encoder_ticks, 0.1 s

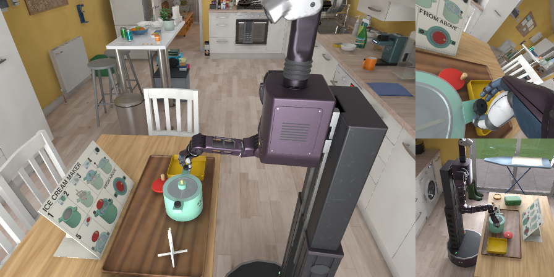R joints -1 16 -9 104 -14 -79 55, 430 -254 154, 0 0 -100, 73 -68 0, 36, tips 12 15 104, 20 64 106, 5 63 105, -9 34 55, -18 33 50. Torso joints 850. Base. Camera 164 677 956, 14 -82 -56, -99 -16 -2
2036,2231,1951,3235,1887,1150,2679,36,12,15,104,20,64,106,5,63,105,-9,34,55,-18,33,50,850,0,0,2048

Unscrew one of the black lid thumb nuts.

2069,2046,2079,3193,1696,1117,2679,36,12,15,104,20,64,106,5,63,105,-9,34,54,-18,33,50,849,0,0,2048
